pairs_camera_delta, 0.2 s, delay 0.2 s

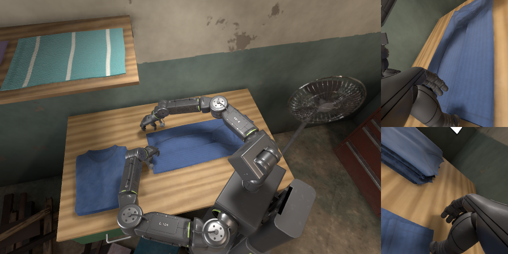R -242 13 1344, -2 58 82, -100 1 -3, 44, tips 12 11 104, 18 68 105, 3 67 105, -10 68 102, -23 70 91. L -198 171 1231, -2 58 81, -49 70 -51, 44, tips 13 -11 104, 18 -68 106, 3 -68 105, -10 -68 102, -23 -70 92. Base. Camera 1202, 2 -58 -82

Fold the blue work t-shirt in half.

R: position x=-4 y=+16 z=+20 rotation rx=+0.0 ry=+0.0 rz=+0.0 thumb thumb_x=+0 thumb_y=+0 thumb_z=+0 index index_x=-1 index_y=-1 index_z=+0 middle middle_x=+0 middle_y=+1 middle_z=+0 ring ring_x=+0 ring_y=-1 ring_z=+0 little little_x=+0 little_y=+0 little_z=+0 | L: position x=+3 y=+20 z=+20 rotation rx=-0.1 ry=+9.6 rz=+13.4 grip=+1 thumb thumb_x=+0 thumb_y=+1 thumb_z=+0 index index_x=+0 index_y=+0 index_z=+0 middle middle_x=+0 middle_y=+0 middle_z=+0 little little_x=+0 little_y=+1 little_z=+0 | base forward=+0 left=+0 turn_left=+0.0
